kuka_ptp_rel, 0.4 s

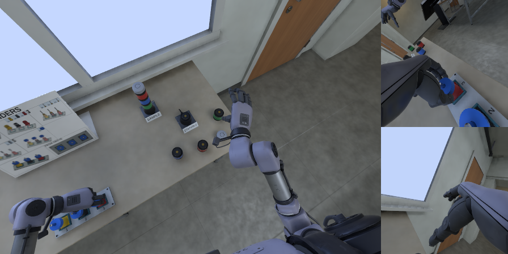R joints -19 14 140 148 50 -125, 457 -266 1124, 72 -12 -68, 57 -46 68, 96, tips 15 -12 123, 26 105 124, 5 106 125, -16 106 122, -40 102 103. L joints -14 48 105 83 -83 -87, 306 389 916, 0 0 -100, 7 100 0, 40, tips 15 -18 124, 23 -73 125, 5 -74 125, -12 -43 56, -28 -40 51. Torso joints 598. Base. Camera 213 -19 1685, 34 -12 -93, -34 -94 0

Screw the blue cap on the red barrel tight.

R: PTP_REL {A1 0.04, A2 0.23, A3 0.01, A4 0.03, A5 0.12, A6 0.14}
L: PTP_REL {A1 -19.06, A2 8.70, A3 10.94, A4 -11.66, A5 38.93, A6 43.06}
L: GRIP(48.5)
L: SET_thumb({thumb_x -0.4, thumb_y 6.6, thumb_z 0.2})
L: SET_index({index_x 1.2, index_y -7.4, index_z 0.1})
L: SET_middle({middle_x 0.0, middle_y -6.5, middle_z 0.1})
L: SET_ring({ring_x -0.2, ring_y 0.3, ring_z 2.2})
L: SET_little({little_x -0.2, little_y 1.1, little_z 2.1})
